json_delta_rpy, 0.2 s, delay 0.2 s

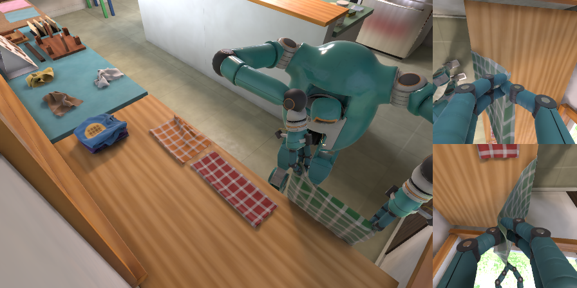R 463 31 1073, 27 39 -88, -95 27 -18, 0, tips 0 -5 146, 12 2 146, -12 6 148. L 532 277 1073, 21 -13 -97, 93 -26 24, 0, tips 0 3 142, 12 -5 145, -12 -5 145. Base. Camera 1032 70 1761, -56 -36 -74, -54 84 0

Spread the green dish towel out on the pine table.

{"right": {"position": {"x": 19.4, "y": -4.6, "z": -13.6}, "rotation": {"roll": -0.1, "pitch": -0.7, "yaw": -0.2}}, "left": {"position": {"x": 19.6, "y": -4.6, "z": -13.1}, "rotation": {"roll": -0.5, "pitch": -1.2, "yaw": 0.4}}}
